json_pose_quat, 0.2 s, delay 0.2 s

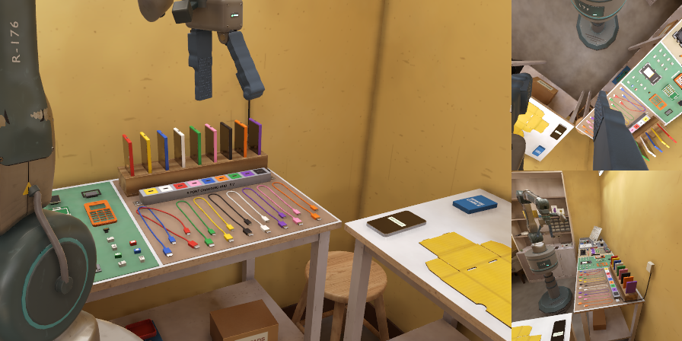R 437 123 426, 0 0 -100, 0 100 0, 90. Base. Camera -136 -421 622, 73 56 -39, 61 -79 3
{"arm": {"position": [0.437, 0.123, 0.426], "rotation": [0.001, 0.000, -1.000, 0.001], "gripper": 0.090}, "base": [0.000, 0.000, 0.000]}

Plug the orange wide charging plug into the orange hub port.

{"arm": {"position": [0.438, 0.122, 0.426], "rotation": [0.000, 0.000, -1.000, 0.000]}, "base": [0.115, -0.045, 0.166]}
